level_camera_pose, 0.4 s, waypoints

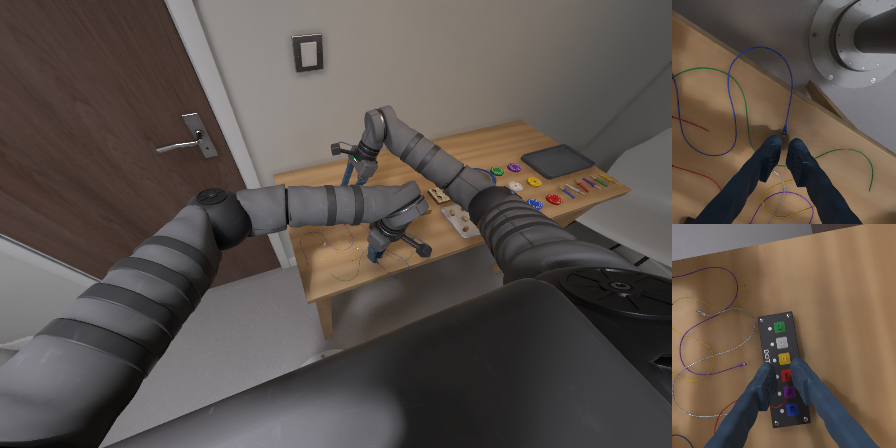R 28 547 521, -35 93 -12, -33 0 94, 16. L 116 584 318, -7 99 7, -74 0 -67, 7. Camera 618, 0 80 59, 100 0 0
R507637380465593488467500594016 L529646330493599507426500433007

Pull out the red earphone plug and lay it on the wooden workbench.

R506644380465593488467500595016 L529646329493599508426500433008
